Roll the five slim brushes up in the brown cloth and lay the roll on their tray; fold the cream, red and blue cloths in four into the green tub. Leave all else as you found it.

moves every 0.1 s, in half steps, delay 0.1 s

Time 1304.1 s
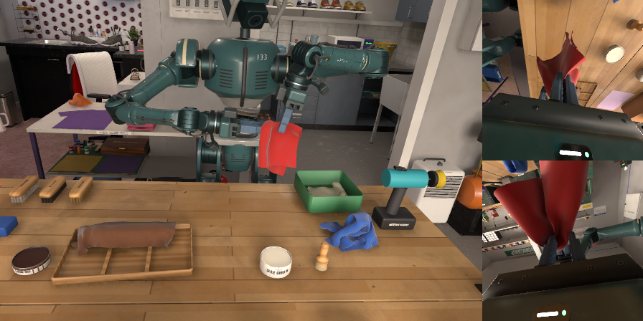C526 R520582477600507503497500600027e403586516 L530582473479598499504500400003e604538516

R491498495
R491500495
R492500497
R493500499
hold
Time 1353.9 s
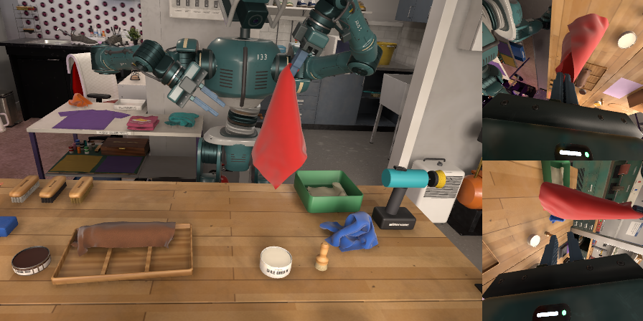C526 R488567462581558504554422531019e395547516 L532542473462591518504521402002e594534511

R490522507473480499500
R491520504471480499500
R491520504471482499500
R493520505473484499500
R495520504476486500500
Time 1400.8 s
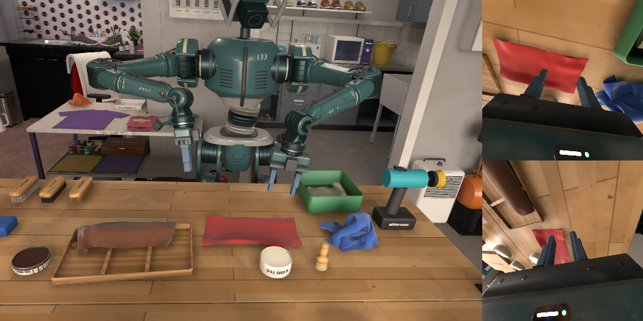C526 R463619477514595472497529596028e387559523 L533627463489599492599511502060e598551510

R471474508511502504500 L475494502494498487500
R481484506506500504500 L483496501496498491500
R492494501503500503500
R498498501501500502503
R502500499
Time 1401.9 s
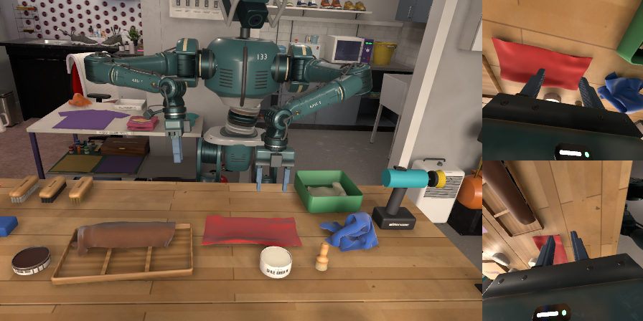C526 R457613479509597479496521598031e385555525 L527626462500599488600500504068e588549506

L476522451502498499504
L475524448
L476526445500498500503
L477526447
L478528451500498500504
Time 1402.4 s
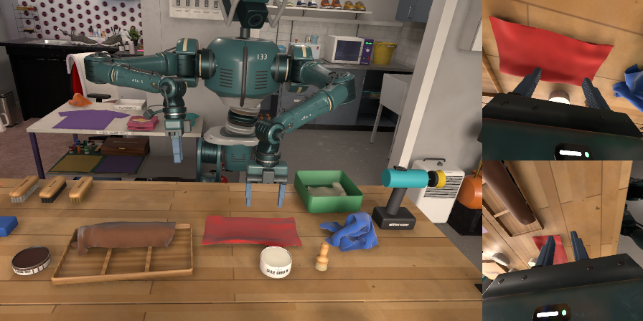C526 R457613479509597479496521598031e385555525 L522631450501599489600500505080e575556501

L482528458
L486526467
L490526476
L493530484501500502500
L494532487
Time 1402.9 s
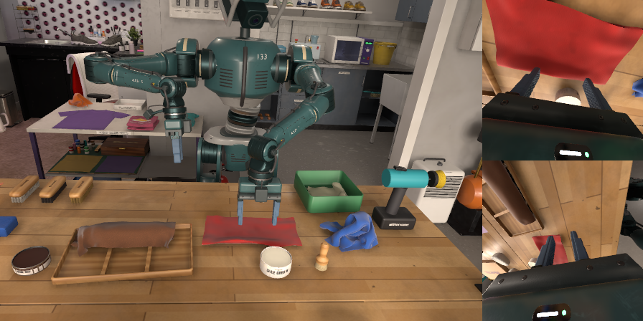C526 R457613479509597479496521598031e385555525 L516640439501600490600500506084e561565501

L495532489
L495530489
L496528491500500500500
L497524493
L498518495500500500500
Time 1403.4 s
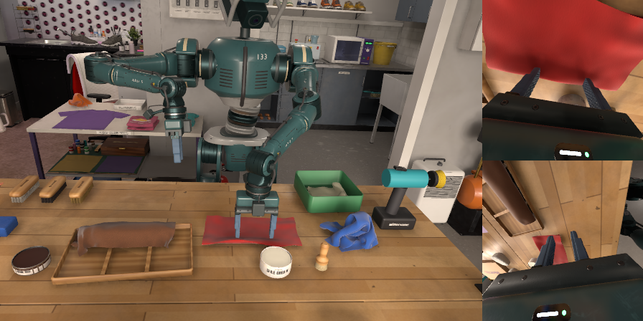C526 R457613479509597479496521598031e385555525 L515648436500600491600500506084e552572502

L498510496
L499504498
hold
hold
hold
L500502500
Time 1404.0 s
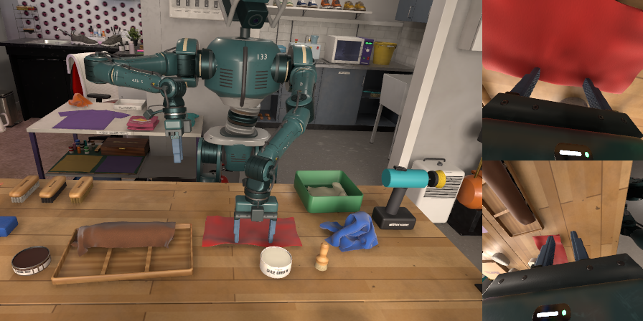C526 R457613479509597479496521598031e385555525 L515651435500600491600500506084e548574503

L500504500
L500506500
L500506500
L498506501
L500506500
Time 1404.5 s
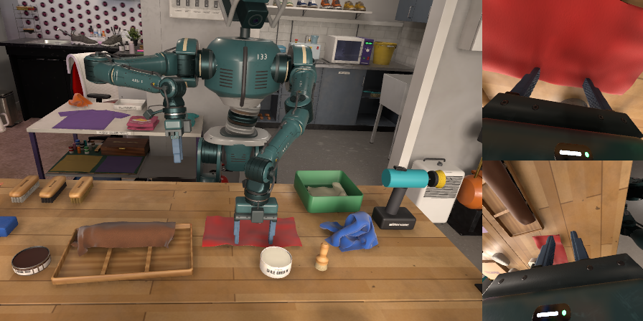C526 R457613479509597479496521598031e385555525 L515652435500600491600500506084e548575504

L500508500
hold
hold
L500506500500500500490
hold
hold
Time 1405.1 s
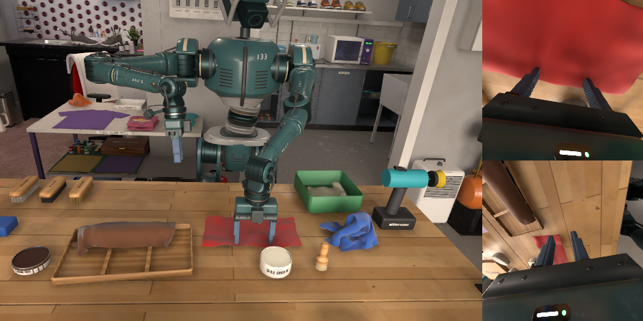C526 R457613479509597479496521598031e385555525 L515652435501600491600500506083e547575504

L501508502500500500497
hold
L501506502
L501506502502500499490
hold
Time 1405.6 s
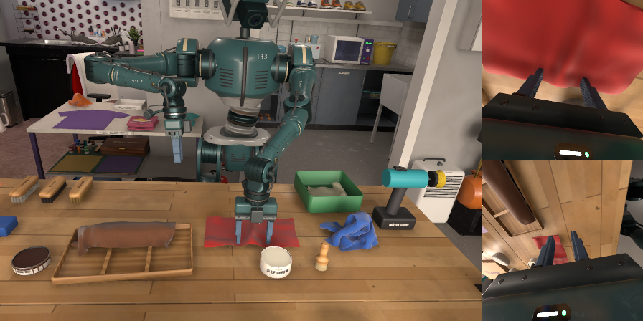C526 R457613479509597479496521598031e385555525 L515652435501600491600500506072e547575504

hold
L503508501
L503508501500500500490
hold
hold
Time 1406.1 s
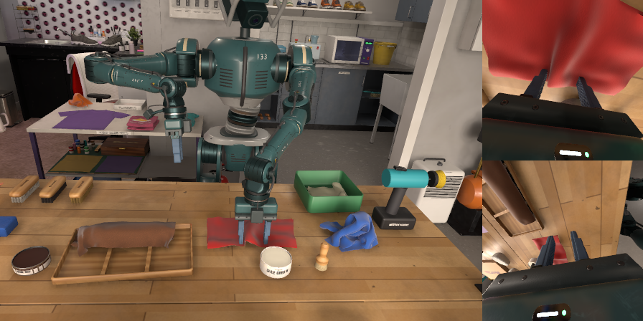C526 R457613479509597479496521598031e385555525 L515652435501600491600500506053e546575504

L500506500
L500506500500500500490
hold
L503506501
L503508501500500500497
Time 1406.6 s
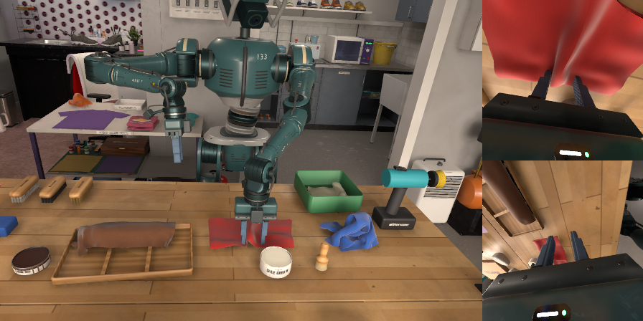C526 R457613479509597479496521598031e385555525 L515652435500600491600500506043e546575504

hold
hold
L501506502500500500490
hold
hold
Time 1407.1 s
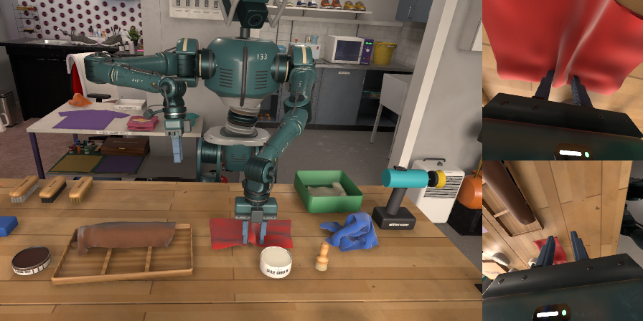C526 R457613479509597479496521598031e385555525 L515652435500600491600500506031e547575504

L502508499
L502506499502500499490
hold
L501508502
hold
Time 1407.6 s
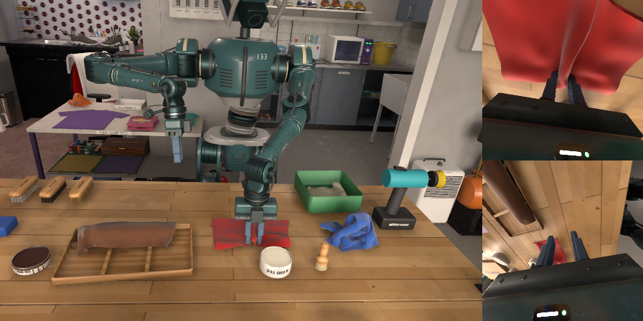C526 R457613479509597479496521598031e385555525 L515652435501600492600500506021e546575504

L500506500500500500490
hold
hold
L501508502
L501508502500500500494
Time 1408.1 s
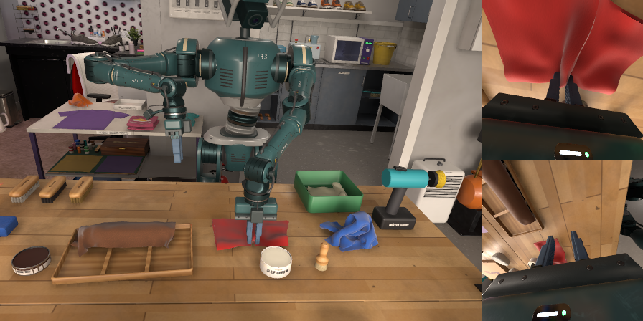C526 R457613479509597479496521598031e385555525 L515652435501600491600500506011e546575504

L501506502500500500494
hold
hold
hold
hold
L503508501
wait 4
L503506501
hold
hold
hold
L503508501
hold
hold
hold
L503506501
hold
hold
L503508501
hold
hold
L503506501
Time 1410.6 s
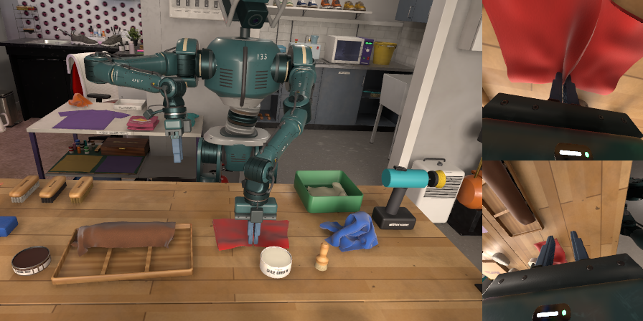C526 R457613479509597479496521598031e385555525 L515652435501600491600500506004e546575504

hold
L503508501
hold
hold
L503506501
hold
L503508501
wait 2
L503506501
hold
L503508501
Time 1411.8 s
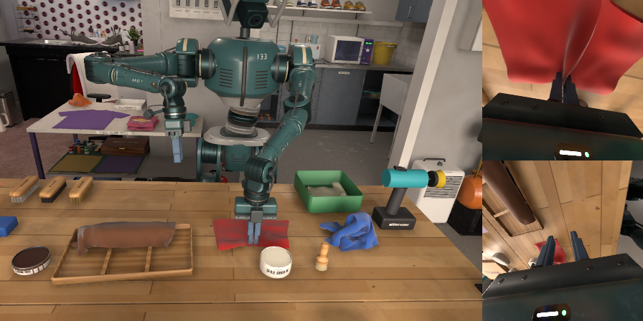C526 R457613479509597479496521598031e385555525 L515652435501600491600500506004e547575504

hold
L503506501
hold
L503508501
hold
hold
L503506501
hold
hold
L503508501
hold
hold
L503506501
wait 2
L502496499
L503494501500500500512
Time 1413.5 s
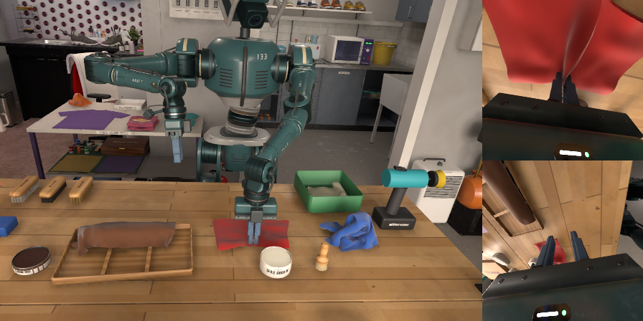C526 R457613479509597479496521598031e385555525 L515652435501600491600500506004e547575504

L503496501
L503498503500500500528
L500498504
L501500506
L501500508
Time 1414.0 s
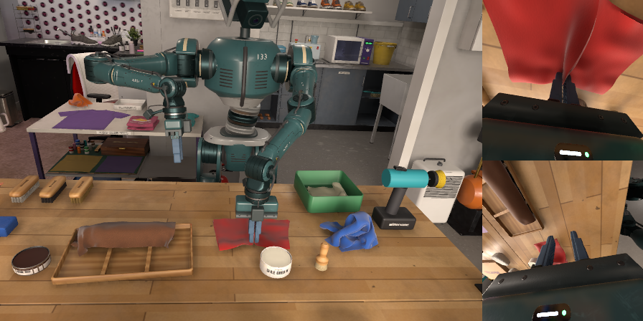C526 R457613479509597479496521598031e385555525 L515651435501600491600500506004e550574503

L501500513
L499500518
L498500525503500501500
L499502529
L499502529
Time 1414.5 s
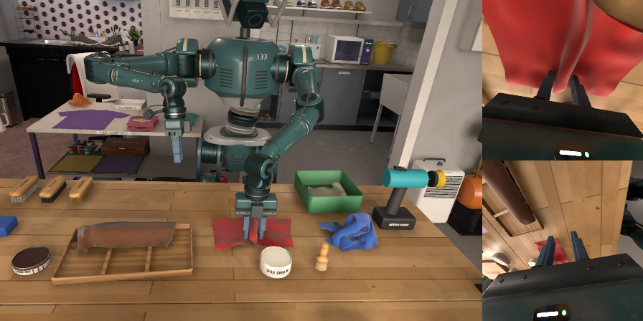C526 R457613479510597479496521598031e385555525 L515651440500600492600500506032e557573502

L499502529502500499500
L500500526
L501500522
L501500517
L500502509
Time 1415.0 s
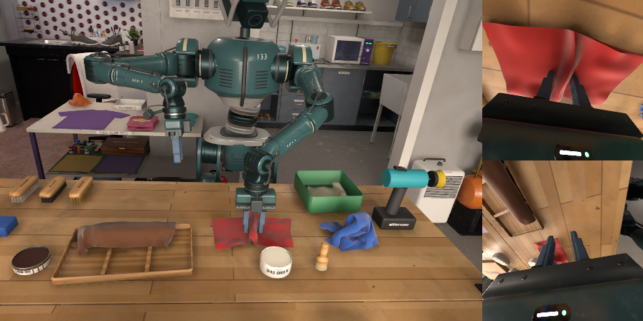C526 R457613479510597479496521598031e385555525 L515651446501600493600500506032e564572502

hold
L498500501503500501500
hold
hold
L500500500500500500490
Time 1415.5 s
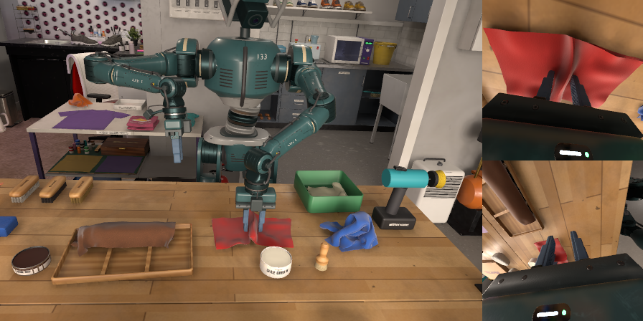C526 R457613479509597479496521598031e385555525 L515651448500600494600500506032e565572502

L500500500500500500490
hold
hold
L500500500500500500493
hold
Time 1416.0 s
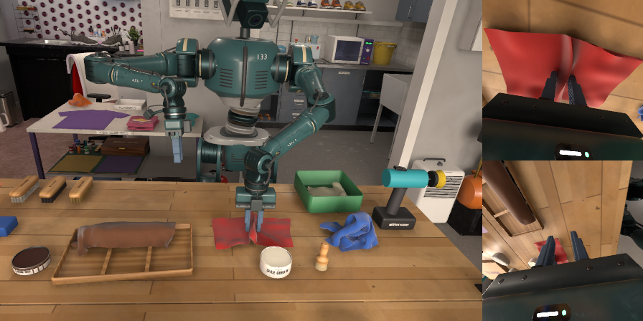C526 R457613479509597479496521598031e385555525 L515651448500600494600500506022e565572502

hold
hold
L499500498500500500494
hold
L498502501500500500497
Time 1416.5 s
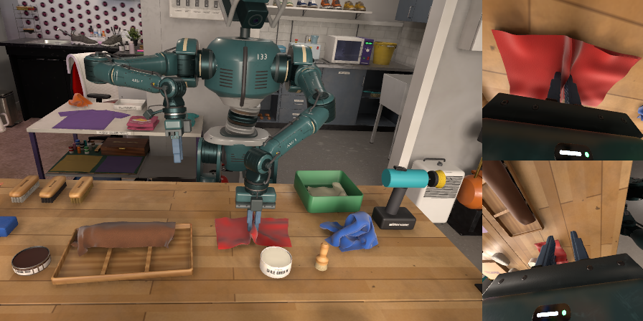C526 R457613479509597479496521598031e385555525 L515651448500600494600500506009e565572502

hold
L500502500500500500505
L500502500500500500495
hold
hold
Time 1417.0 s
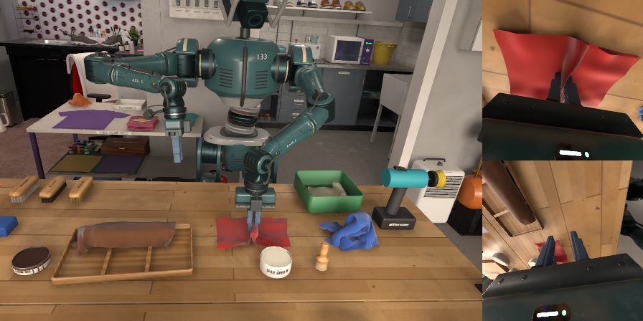C526 R457613479509597479496521598031e385555525 L515651448500600494600500506005e564572502

L500498500
hold
hold
L500500500
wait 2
L500490500
L501480502497500499500
L501472502e512476497
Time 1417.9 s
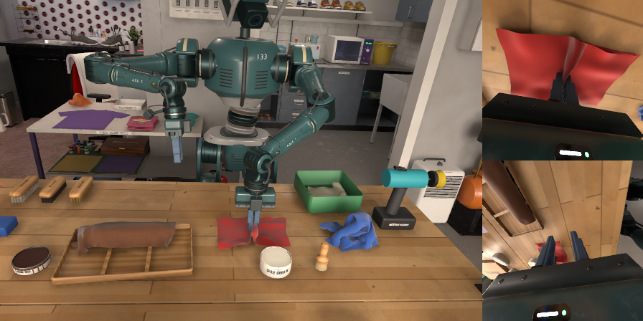C526 R457613479509597479496521598031e385555525 L515650448500600494600500506004e565571502

L502470504e512474497
L501466502498498501500e511476495
L502464504
L502460504497500499500
L502458504
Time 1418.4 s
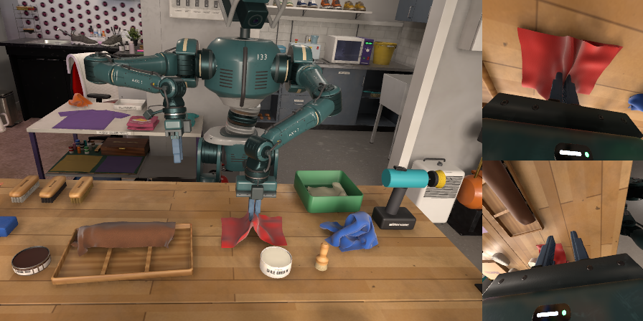C526 R457613479509597479496521598031e385556525 L515642449500600491600500507004e568565501

L500458504
L500460504498498501500
L502460504
L502458505497500499500
L503454507497500499500
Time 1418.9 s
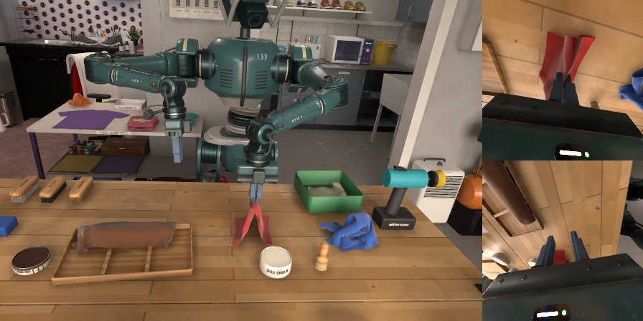C526 R457613479509597479496521598031e385556525 L515630450501599489600500508004e572558501

Re499500498 L504454509e514466503
L507454510498498501500
L507456510497498499500
L507460512
L507464512
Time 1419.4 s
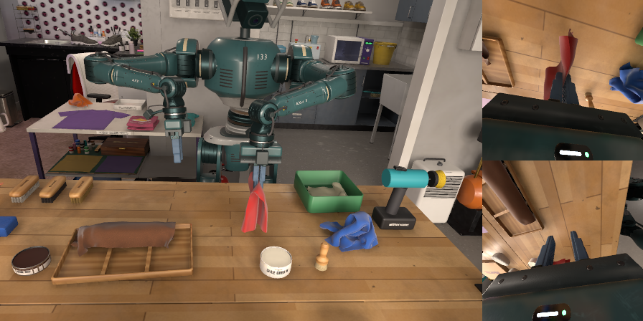C526 R457613479509597479496521598031e385556525 L516618452501599486600500508004e577550502

L511466515498498501500
L516468517
L522470521
L528470523
L533472525499500498500
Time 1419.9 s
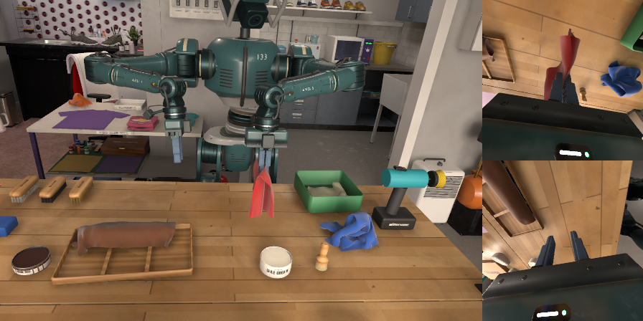C526 R457613479510597479496521598031e385556525 L520609457501599485600500509004e583545504

L536472528
L540474531500498500500e545476524
L542476532e546480526
L545480533e547488527
L547484532
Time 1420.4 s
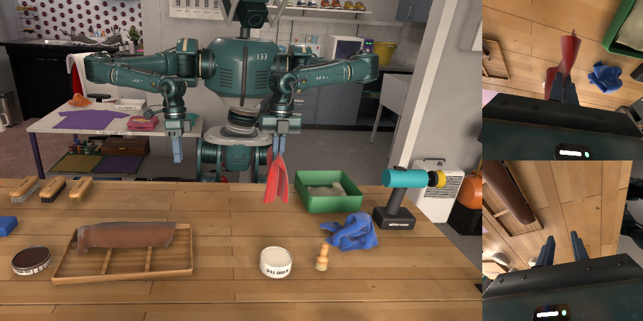C526 R457613479510597479496521598031e385555525 L530601465501599484599500510004e595540510

L549488531
L548490529
L549494531500498500500
L549496531
L554498533
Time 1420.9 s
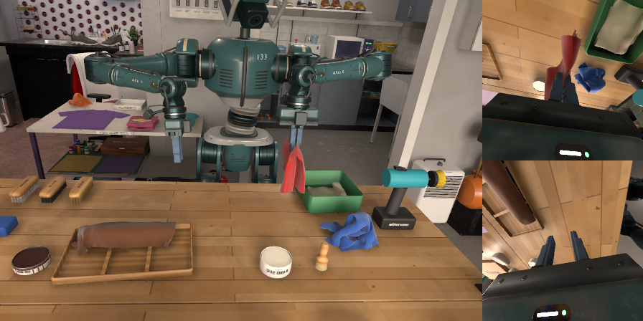C526 R457613479510597479496521598031e385556525 L544598474501599484599500511004e608540519

L558498533
L561498534e547502552
L564498535
L564498537502498499500
L565498535
